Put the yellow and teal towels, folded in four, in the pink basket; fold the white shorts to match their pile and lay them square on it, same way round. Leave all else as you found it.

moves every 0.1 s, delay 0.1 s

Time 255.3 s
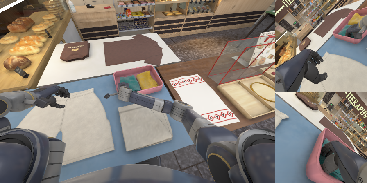C555 R471649352496598518475481595033t515523624i521571626m504571626r488572621l472573609e556612296 L409602306500600508500508400040t515481624i521426626m504426625r487425622l473423610e394609225 E500554

hold
Rt501499501
R501502499
Rm501500499
Rt501499500
hold
Rt501498500m500499500
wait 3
R501502500499500500500t500504500i500494500m500496501r500495500l500495500
R500502501498500500500
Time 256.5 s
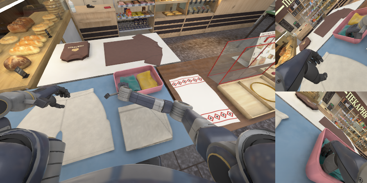C555 R471648352496598517475482595032t515523624i521570626m504570625r488571621l472572609e556611296 L409602306500600508500508400040t515481624i521426626m504426625r487425622l473423610e394609225 E500554

R500503502t500505500i500494500m500495500l500495500
R500502502t500504500i500493500m500495500r500495500l501495500
R500502502502500501500t500504500i500493500m500495500r500495500l501494500
R500502502504500501500t500505500i500493499m500495500r500495500l500494500
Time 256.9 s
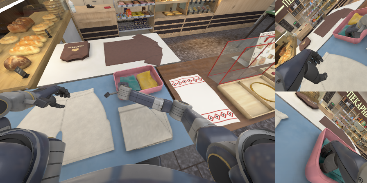C555 R470649354495598518475482595021t515527625i521561626m504564625r488565622l473565609e555611296 L409602306500600508500508400040t515481624i521426626m504426625r487425622l473423610e394609225 E500554

R501502501503500501500t500506500i500492499m500495500r500495500l500495500
Rt500506500m500495500r500495500l500495500
Rt500506500i500494500m500495500r500495500l500495500
R502503499t501507500i500495500m500494500r500495500l500495500
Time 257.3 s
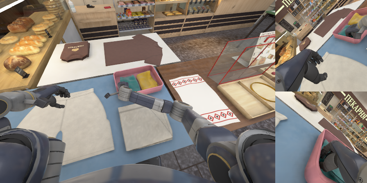C555 R470648354494598521475479594012t514531625i521555626m504561626r488560622l472559609e556612296 L409602306500600508500508400040t515481624i521426626m504426625r487425622l473423610e394609225 E500554

Rt501508499i500494499m500494499r500495500l500495500
Rt501509499i500493498m500493499r500494500l500494500
R501504498t501512497i499494498m500496498r500491499l500494500
Rt503525491i498487495m500493497r500492499
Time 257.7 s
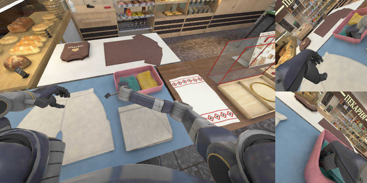C555 R470648355494598521475478594006t514533626i522552626m504557626r488555622l472553610e556612295 L409602306500600508500508400040t515481624i521426626m504426625r487425622l473423610e394609225 E500554

Rt505537482i497480491m500490495r500493499l501497500
Rt506540479i498478489m500490495r501494497
Rt506539480r501493497
R502504499
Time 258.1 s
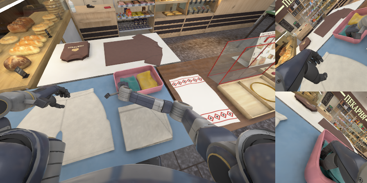C555 R470649355494598521474478594001t513537625i521552626m503554624r487550622l473549610e556612295 L409602306500600508500508400040t515481624i521426626m504426625r487425622l473423610e394609225 E500554

Ri498477489r501495498
Rt507537481
Rr501495498
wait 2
R502499499500500500500
R503497499
R504494500500501500500
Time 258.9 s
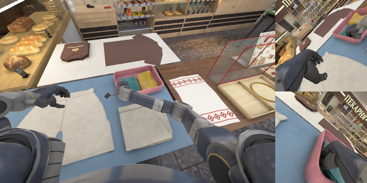C555 R470648355494598521474478594001t513538624i521553626m503554624r487548622l473549610e556612296 L409602306500600508500508400040t515481624i521426626m504426625r487425622l473423610e394609225 E500554

R505490501r501496498
R504487502499500500500r501496498
R504486502
R505486502499500499500
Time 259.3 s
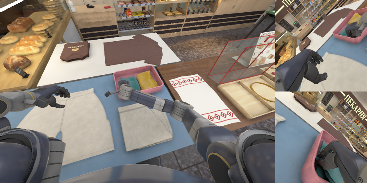C555 R472644355495598520475479594001t513538624i521553626m503554624r487546621l473549610e557610297 L409602306500600508500508400040t515481624i521426626m504426625r487425622l473423610e394609225 E500554

R505487502497501499500
R506488503496501499500
R506488504495500499500
R506489503495500498500
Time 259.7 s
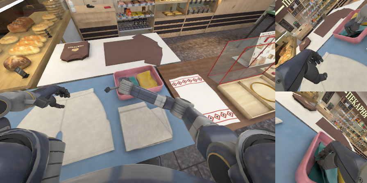C555 R473639356496599516475483595000t513538624i521553626m503554624r487546621l473549610e557608298 L409602306500600508500508400040t515481624i521426626m504426625r487425622l473423610e394609225 E500554

R505490502496500499500
R504493501496500499500
R504495502
R502497500499500500500
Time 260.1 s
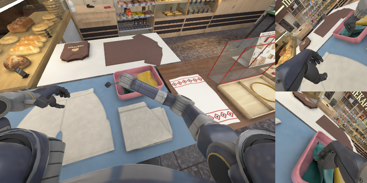C555 R475635357498600509475490596000t513538624i521553626m503554624r488546621l473549610e556605301 L409602306500600508500508400040t515481624i521426626m504426625r487425622l473423610e394609225 E500554

hold
hold
hold
R503496501
R505492503e503493505
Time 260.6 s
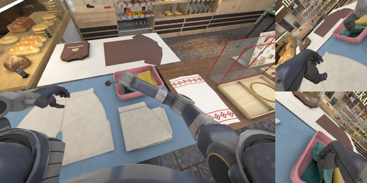C555 R476635358498600508475491596000t513538624i521553626m503554624r488546621l473549610e556605301 L409602306500600508500508400040t515481624i521426626m504426625r487425622l473423610e394609225 E500554

R509488504499500500500
R512486505
R513487505499499500500
R514489505498498499500
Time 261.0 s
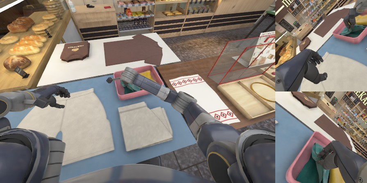C555 R479630360498600507475492596000t513538624i521553626m503554624r488546621l473549610e558602303 L409602306500600508500508400040t515481624i521426626m504426625r487425622l473423610e394609225 E500554

R515491505498498499500
R515494504498498500500
R518496503498497500500
R521497503498496499500
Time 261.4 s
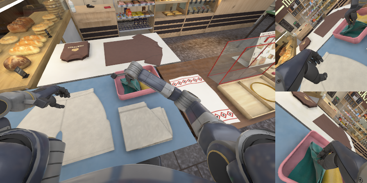C555 R486626362499600504471496596000t513538624i521553626m503553624r488546620l473549610e564601303 L409602306500600508500508400040t515481624i521426626m504426625r487425622l473423610e394609225 E500554

R519498502497496499500
R515499500497496499500
R508503497498496499500
R502508494498497499500
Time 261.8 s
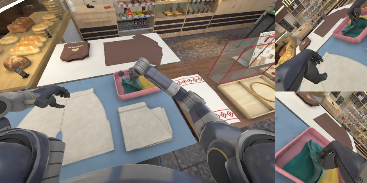C555 R493626363500600500465500594000t513538624i521553626m503553624r488545620l473549610e568601302 L409602306500600508500508400040t515481624i521426626m504426625r487425622l473423610e394609225 E500554

R498513491498497499500
R496517490498497499500e501505496
R495517490499497499500e500505497
R495515491499498500500e499506496
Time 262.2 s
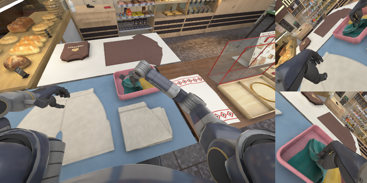C555 R492633359502600497460503592000t513538624i521553626m503553624r488545620l473549610e568604300 L409602306500600508500508400040t515481624i521426626m504426625r487425622l473423610e394609225 E500554

R493513491499498500500
R492512491499498500500
R491512491499498500500
R491512492
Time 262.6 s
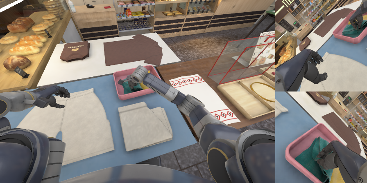C555 R489638356502600496458505591000t513539624i521553626m503553624r488545620l473549610e567606299 L409602306500600508500508400040t515481624i521426626m504426625r487425622l473423610e394609225 E500554

R493511493
R494509493
R496507495
R497505496
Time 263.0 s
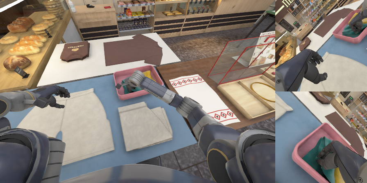C555 R485643353502600495457505590000t513539624i521553626m503553624r488545620l473549610e565608298 L409602306500600508500508400040t515481624i521426626m504426625r487425622l473423610e394609225 E500554

hold
hold
hold
hold
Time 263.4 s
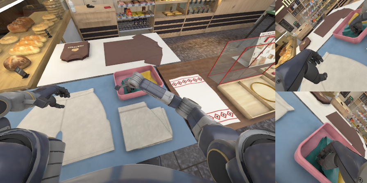C555 R484644353502600495457505590000t513539624i521553626m503553624r488545620l473549610e564608297 L409602306500600508500508400040t515481624i521426626m504426625r487425622l473423610e394609225 E500554

R498500499
R496501498500499500500
R496502499
R498503499
R499504499
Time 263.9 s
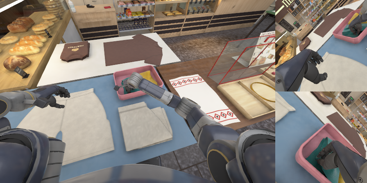C555 R482645352502600495456505590000t513539624i521553626m503553624r488544620l473549610e563608298 L409602306500600508500508400040t515481624i521426626m504426625r487425622l473423610e394609225 E500554

R500505499
R500504499
hold
hold
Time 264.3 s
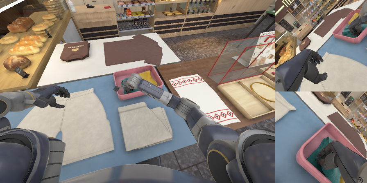C555 R482647353502600495456505590000t513539624i521553626m503553624r488544620l473549610e562609297 L409602306500600508500508400040t515481624i521426626m504426625r487425622l473423610e394609225 E500554

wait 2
R500500501
R498500502500501500500
R496500504
R495501505500501500500
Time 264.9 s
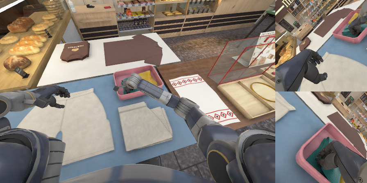C555 R481647353503600495457505590000t513539624i521553626m503553624r488544619l473549610e561608298 L409602306500600508500508400040t515481624i521426626m504426625r487425622l473423610e394609225 E500554

R494500505500502500500
R494500506
R495501506500502500500
R495500505
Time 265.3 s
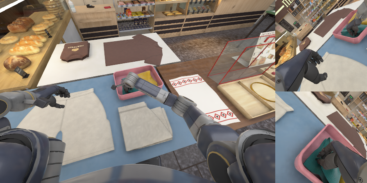C555 R478647356503600495459506591000t513539624i521553626m503553624r488544619l473549610e557606300 L409602306500600508500508400040t515481624i521426626m504426625r487425622l473423610e394609225 E500554

R495500505500501501500
R496500504500501501500
R497501503500501500500
R498501502500501500500
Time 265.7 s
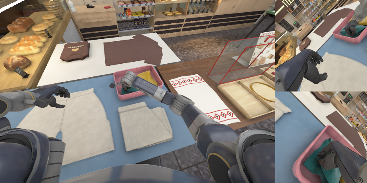C555 R476647358503600495461506592000t513539624i521553626m503553624r488544619l473549610e555605301 L409602306500600508500508400040t515481624i521426626m504426625r487425622l473423610e394609225 E500554

hold
hold
Rt506535482
R501500499t505524489i499487494m501499499r499507502l499505500
R501499498t502500498i500506499m501511501r498517503l498514501
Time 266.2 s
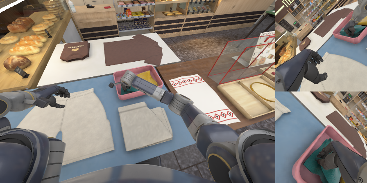C555 R475647359503600495461506592000t513539624i521553626m503553624r488544619l473549610e554605301 L409602306500600508500508400040t515481624i521426626m504426625r487425622l473423610e394609225 E500554

R501499497t501483500i500517500m501519501r499527503l498525501
R501499497t501479501i499520499m500518502r500522501l500521500
R501499498t501480501i499519499m500516501r502515499l501512499
R501499498t500492500i500508499m500511501r502515499l502506499
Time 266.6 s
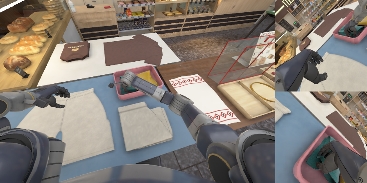C555 R475646358503600495461505592031t515524624i521570626m504570625r487567621l471572610e555605301 L409602306500600508500508400040t515481624i521426626m504426625r487425622l473423610e394609225 E500554

R501499497500500501500t500499500i500501500r501513499l501503499e503498501
R501498497
R502498497r500505500
Ri500498500m500502501r500500501
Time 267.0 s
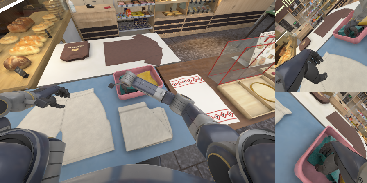C555 R475646357502600495461505592041t515520624i521574625m504578625r489581620l473576609e556605301 L409602306500600508500508400040t515481624i521426626m504426625r487425622l473423610e394609225 E500554

R501499498m500500501r499495501
Rm500499501r499493501
R501499498m500498501
R501499498
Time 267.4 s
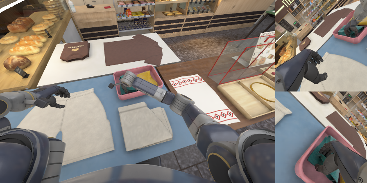C555 R475646356502600495461505592040t515520624i521573625m504577626r488576621l473576609e556605301 L409602306500600508500508400040t515481624i521426626m504426625r487425622l473423610e394609225 E500554

Rm500498500r500498500
Rr500499500
Rm500498499
R501499499
R500494499m500498500
R500488500m500498500
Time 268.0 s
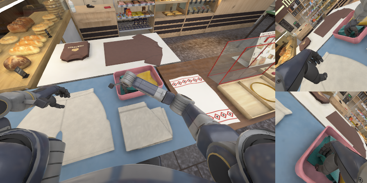C555 R476645356502600495461505592038t515520624i521573625m504574625r488574621l473576609e556605301 L409602306500600508500508400040t515481624i521426626m504426625r487425622l473423610e394609225 E500554

R500482500
R501477500
R502475499500501500500m500501500
R503476497
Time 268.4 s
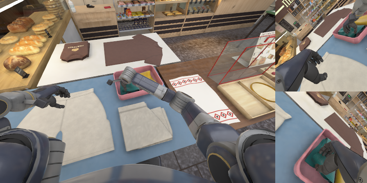C555 R475636356502600495462505592038t515520624i521573625m504573625r488574621l473576609e555601304 L409602306500600508500508400040t515481624i521426626m504426625r487425622l473423610e394609225 E500554

R505477495501501501500
R507477495502502501500
R508479494502503501500e505494504
R507482493502502501500
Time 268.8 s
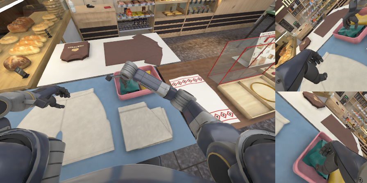C555 R477627355501600497464503593038t515520624i521573625m504574625r488574621l473576609e557600304 L409602306500600508500508400040t515481624i521426626m504426625r487425622l473423610e394609225 E500554

R506487494502502500500
R505491495
R503495497
hold
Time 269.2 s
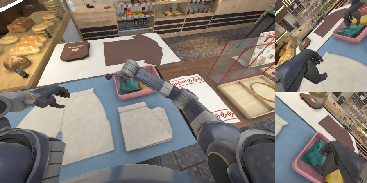C555 R479622353500600499466501594038t515520624i521573625m504574625r488574621l473576609e559599305 L409602306500600508500508400040t515481624i521426626m504426625r487425622l473423610e394609225 E500554

R501499499500500501500
hold
R501500500501501500500t500504500i500496500m500495500r500496500l500495500
R502500504501503500500t500505500i500495500r500495500
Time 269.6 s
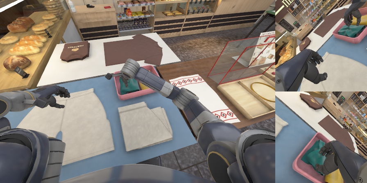C555 R479621353500600499466500594038t515520624i521573625m504574625r488574621l473576609e559599305 L409602306500600508500508400040t515481624i521426626m504426625r487425622l473423610e394609225 E500554

R502500508500506500500t500505500m500495500r500495500l500495500
R503499514500510500500t500505500i500496500m500496500r500496500l500496500
R504500518501513500500t501508498i500496499m500497499r500497500
R504502519501514500500t500502500i500498500m500498500
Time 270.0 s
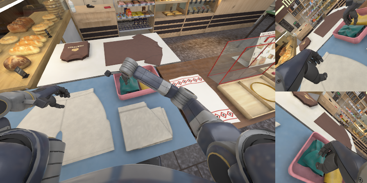C555 R480622358500600500478500598026t515527624i521567625m504567625r488568621l473569609e557598306 L409602306500600508500508400040t515481624i521426626m504426625r487425622l473423610e394609225 E500554

R504502519500514500500t500507498i500497499m500498499
R504502519500515500500t499497501i500502501m500500501
R504503518501515500500i500501500
R503503518501514500500t500496501
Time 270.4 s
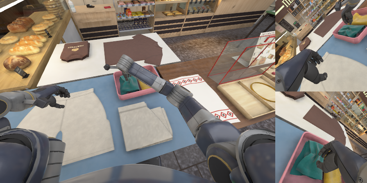C555 R481623367500600500500500600020t515530624i521566625m504566625r488566621l473568609e551595307 L409602306500600508500508400040t515481624i521426626m504426625r487425622l473423610e394609225 E500554

R503504518500514500500e485489504
R503507519500516500500m500500499e482487504
R503509521500518500500
R503511521500518501500
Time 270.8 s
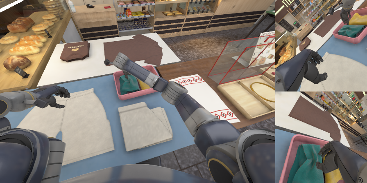C555 R483627377500600500528500596024t515528624i521566625m504566625r488566621l473568609e541589309 L409602306500600508500508400040t515481624i521426626m504426625r487425622l473423610e394609225 E500554

R503514519500517501500
R503516515500514500500
R503517510500510500500
R502518505
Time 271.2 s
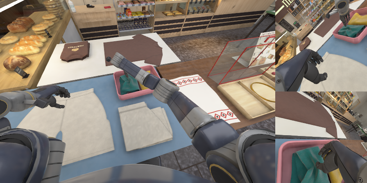C555 R483633384499600499546501589024t515528624i521566625m504566625r488566621l473568609e533586309 L409602306500600508500508400040t515481624i521426626m504426625r487425622l473423610e395609225 E500554

R502520501500501500500
R502521499
R501520498
R501516499
